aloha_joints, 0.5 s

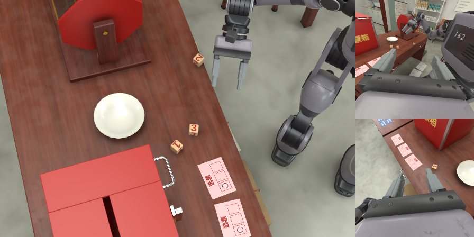R joints -9 51 43 131 -104 85 -5, 394 -404 977, 73 25 -63, 35 -94 3, 58. L joints 49 26 -18 90 121 -90 127, 435 105 1062, -26 -96 -14, -96 27 -5, 94. Torso joints 305. Camera 1105 -248 2222, -40 -16 -90, -46 89 4
[0.852, 0.453, -0.314, 1.576, 2.109, -1.575, 2.210, 1.00, -0.162, 0.898, 0.745, 2.278, -1.815, 1.475, -0.082, 0.62, 0.305]

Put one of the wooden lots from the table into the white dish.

[0.852, 0.453, -0.314, 1.576, 2.110, -1.575, 2.210, 1.00, -0.183, 0.958, 0.495, 2.020, -1.941, 1.401, -0.176, 0.62, 0.305]
